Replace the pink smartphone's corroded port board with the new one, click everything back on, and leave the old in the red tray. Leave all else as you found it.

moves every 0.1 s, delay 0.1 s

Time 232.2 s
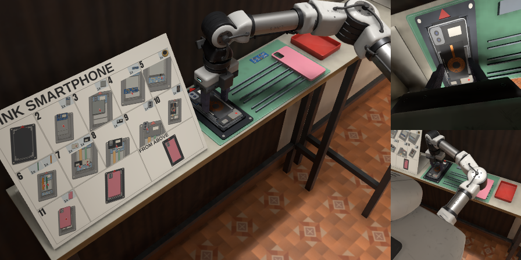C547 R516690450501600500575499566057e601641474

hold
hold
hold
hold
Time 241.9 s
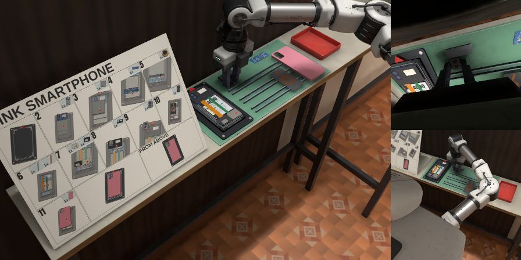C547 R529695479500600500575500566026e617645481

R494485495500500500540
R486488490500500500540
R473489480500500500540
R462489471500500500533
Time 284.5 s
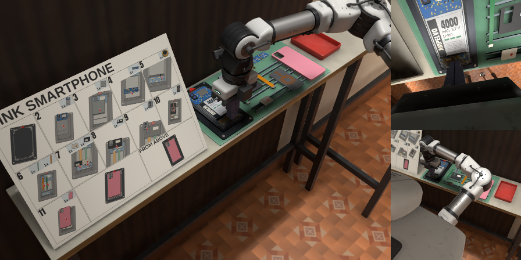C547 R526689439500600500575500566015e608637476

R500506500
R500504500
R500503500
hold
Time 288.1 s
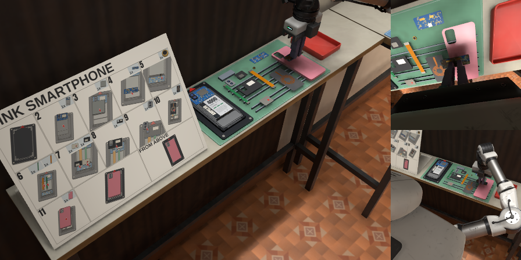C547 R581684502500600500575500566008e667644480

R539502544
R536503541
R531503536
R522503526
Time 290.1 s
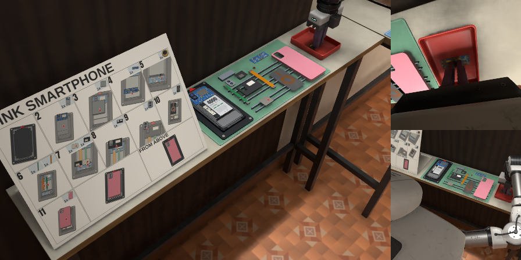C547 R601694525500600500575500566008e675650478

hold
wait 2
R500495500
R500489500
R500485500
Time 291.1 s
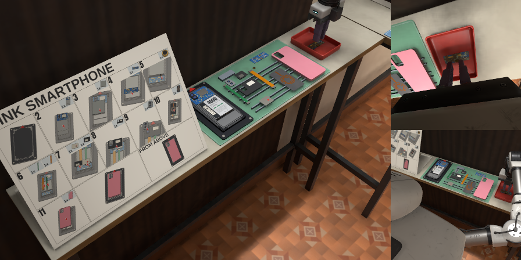C547 R599687524500600500575500566016e672646478

R455496484500500500497
R448497482
R448499482
R448500482501500501500
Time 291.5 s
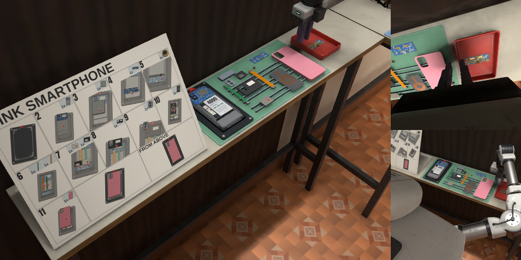C547 R581686518500600500575500566017e658644482

R448502482
R452504483
R458505485
R470506489
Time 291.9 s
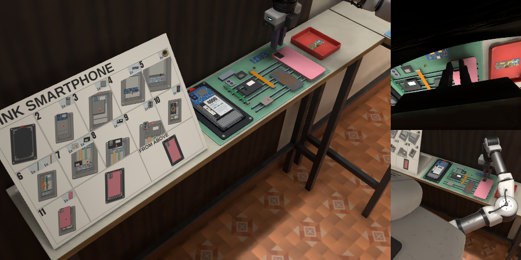C547 R561687511500600501575500566016e643644484

R481507493
R491507497
R497506499
hold
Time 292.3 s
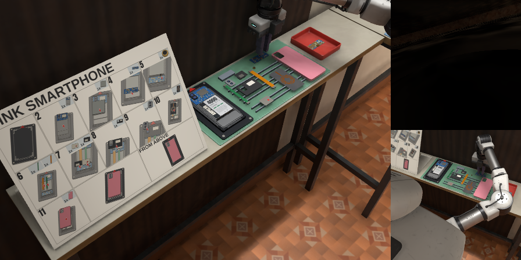C547 R554689508500600501575500566016e639645484

hold
R500500500
hold
R500501500
R500505501501499501500
R499509501502500502500
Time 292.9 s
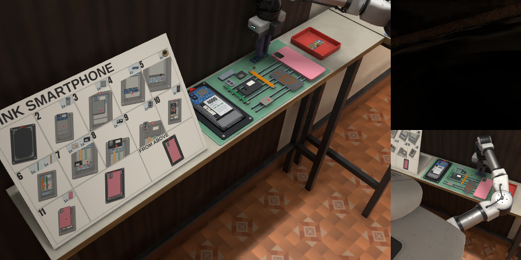C547 R554690508499600501575500566016e639646484

R500510500
R500508500
R500506500
R500504500
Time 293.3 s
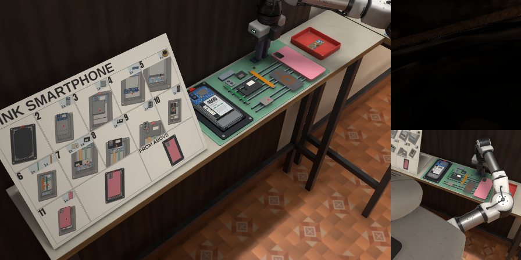C547 R553694509497600502575500566016e640648484

R500502500
R500501500
R500501500500500500491
hold
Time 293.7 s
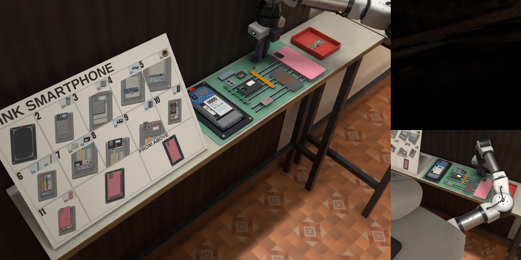C547 R553695509498600502575500566016e640648484

hold
hold
hold
hold
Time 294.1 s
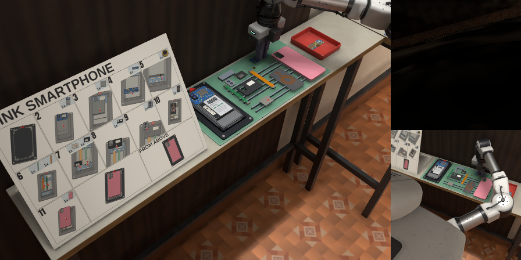C547 R553695509498600502575500566008e641648484

hold
R500500500500500500497
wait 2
R500498500
R500496500
R500493500
R499492499
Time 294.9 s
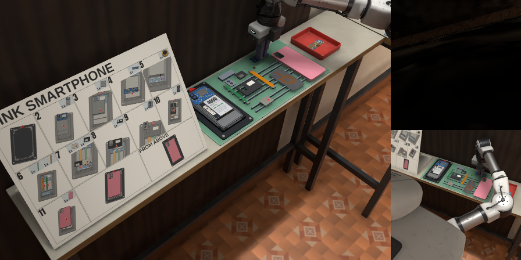C547 R553693509498600503575500566008e640647484

R497492493
R494492484
R488491468
R482490455
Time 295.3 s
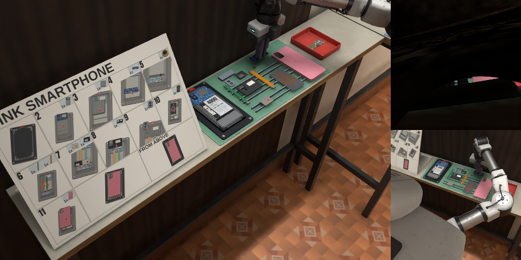C547 R551690502498600503575500566008e639645484

R479490447
R479492446
R479494447
R479495447
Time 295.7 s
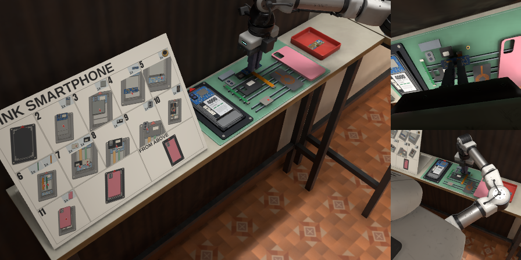C547 R542686480498600503575500566008e632642483

R480496447
R480498446
R479500446
R479502447
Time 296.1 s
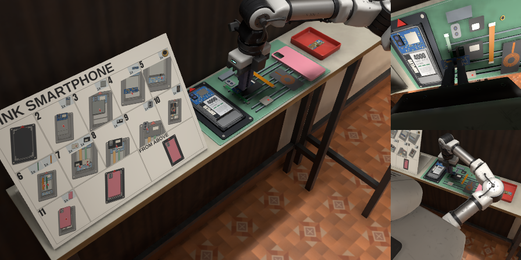C547 R534685458498600503575500566008e621639481

R481504452
R484505457
R488505469500500501500
R492506480
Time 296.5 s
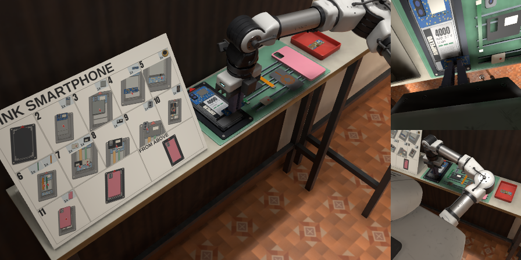C547 R527687441497600503575500566008e609638477

R497508491
R499509497
R500508500
R500506501
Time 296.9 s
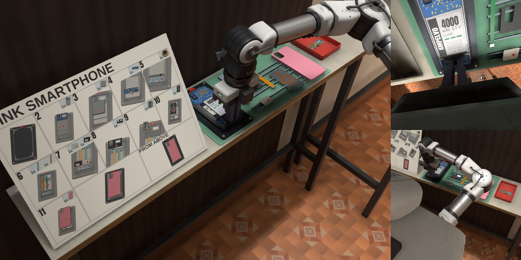C547 R526690438497600503575500566008e608639477

R500504501
hold
hold
hold
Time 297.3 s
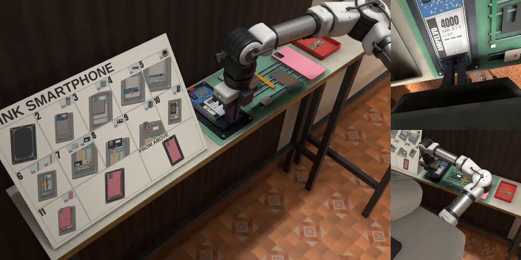C547 R526691439497600503575500566008e608640477

hold
R500500500500500500507
hold
hold
hold
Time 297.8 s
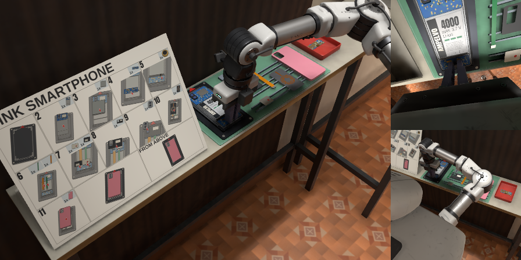C547 R526691439497600503575500566008e608640477

hold
hold
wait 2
R500497500
R501493501500500499504
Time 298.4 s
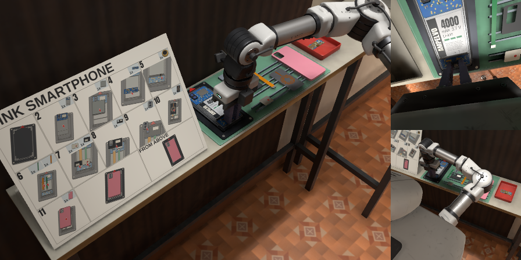C547 R526691439497600503575500566015e608639477

R505492505
R511493511499500499500
R522495523497500498500
R532496532496500497500
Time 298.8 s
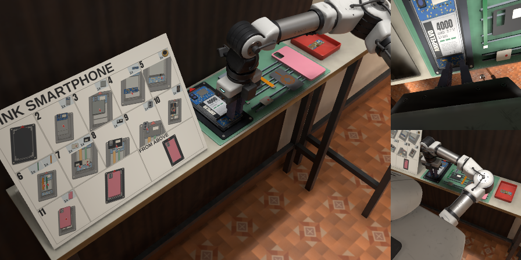C547 R531688443499600501575500566019e613639478

R537497537496500496500
R538498538496500496500
R537501538495500496500
R537503538496500496500
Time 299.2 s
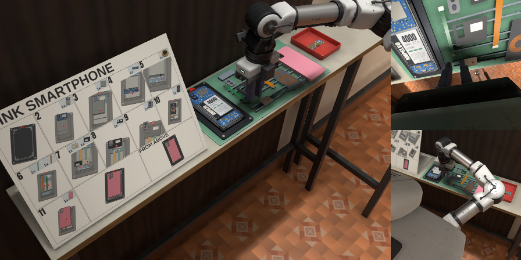C547 R546687459504600495575501566019e630642483

R534504535496500496500e534493500
R530504530497500496500e529489498
R522505522498500497500e520493498
R513506514
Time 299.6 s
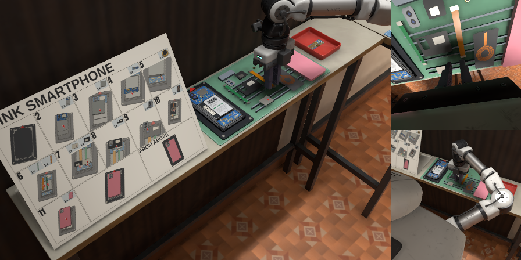C547 R558689471508599490575500566019e642640483

R506507507499500499500
R502505502
hold
hold
